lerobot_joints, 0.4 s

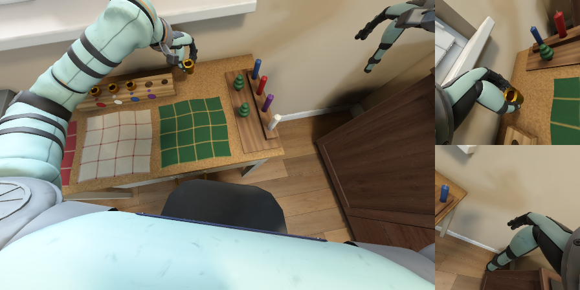R joints 136 91 -122 122 -121 61 -132, 519 -280 984, 0 0 -100, 100 0 0, 81, tips 13 -10 103, 18 89 104, 3 90 105. L joints 56 52 -31 115 82 -96 60, 541 156 887, 1 0 -100, -90 45 -1, 29, tips 13 -17 104, 17 -59 106, 3 -59 105. Torso joints 172. Base. Head 7 59. Camera 167 8 1258, 31 7 -95, 12 -99 -3
{"right_j1.pos": 136.5, "right_j2.pos": 90.5, "right_j3.pos": -122.1, "right_j4.pos": 122.3, "right_j5.pos": -120.8, "right_j6.pos": 60.7, "right_j7.pos": -132.3, "right_grip.pos": 100, "right_thumb_x.pos": 12.6, "right_thumb_y.pos": -10.3, "right_thumb_z.pos": 103.3, "right_index_x.pos": 17.8, "right_index_y.pos": 89.0, "right_index_z.pos": 104.3, "right_middle_x.pos": 3.4, "right_middle_y.pos": 89.6, "right_middle_z.pos": 105.3, "left_j1.pos": 55.5, "left_j2.pos": 52.4, "left_j3.pos": -31.1, "left_j4.pos": 115.1, "left_j5.pos": 81.6, "left_j6.pos": -95.8, "left_j7.pos": 60.0, "left_grip.pos": 36, "left_thumb_x.pos": 13.0, "left_thumb_y.pos": -17.2, "left_thumb_z.pos": 104.4, "left_index_x.pos": 17.1, "left_index_y.pos": -58.6, "left_index_z.pos": 105.5, "left_middle_x.pos": 3.4, "left_middle_y.pos": -58.6, "left_middle_z.pos": 105.1, "t1.pos": 172.1, "forward.pos": 0.0, "left.pos": 0.0, "turn_left.pos": 0.0, "pan.pos": 7.3, "tilt.pos": 59.2}

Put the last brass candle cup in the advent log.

{"right_j1.pos": 136.1, "right_j2.pos": 90.3, "right_j3.pos": -122.2, "right_j4.pos": 122.2, "right_j5.pos": -121.1, "right_j6.pos": 60.4, "right_j7.pos": -131.9, "right_grip.pos": 100, "right_thumb_x.pos": 12.6, "right_thumb_y.pos": -10.3, "right_thumb_z.pos": 103.3, "right_index_x.pos": 17.8, "right_index_y.pos": 89.0, "right_index_z.pos": 104.3, "right_middle_x.pos": 3.4, "right_middle_y.pos": 89.6, "right_middle_z.pos": 105.3, "left_j1.pos": 47.8, "left_j2.pos": 60.7, "left_j3.pos": -26.5, "left_j4.pos": 121.0, "left_j5.pos": 79.5, "left_j6.pos": -98.5, "left_j7.pos": 73.2, "left_grip.pos": 17, "left_thumb_x.pos": 14.8, "left_thumb_y.pos": -36.5, "left_thumb_z.pos": 99.5, "left_index_x.pos": 16.7, "left_index_y.pos": -45.8, "left_index_z.pos": 102.3, "left_middle_x.pos": 3.7, "left_middle_y.pos": -52.1, "left_middle_z.pos": 103.1, "t1.pos": 173.6, "forward.pos": 0.0, "left.pos": 0.0, "turn_left.pos": 0.0, "pan.pos": 7.3, "tilt.pos": 59.2}
